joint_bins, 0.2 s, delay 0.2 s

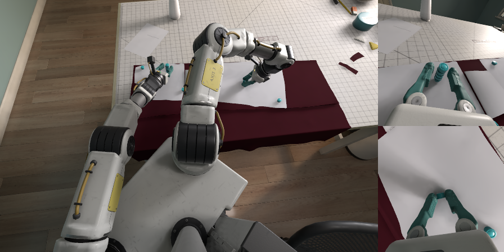R joints 55 76 -61 84 -97 -89 -156, 107 -621 18, 43 17 -89, 37 -93 0, 16. L joints -56 83 0 45 -40 -25 -148, 422 -444 39, 29 -91 -30, -95 -31 0, 27. Torso joints 678. Camera -22 -51 697, 26 -32 -91, -78 -62 0

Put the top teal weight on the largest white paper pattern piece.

107 129 117 140 123 147 136 35 128 128 128 128 128 128 128 97 128
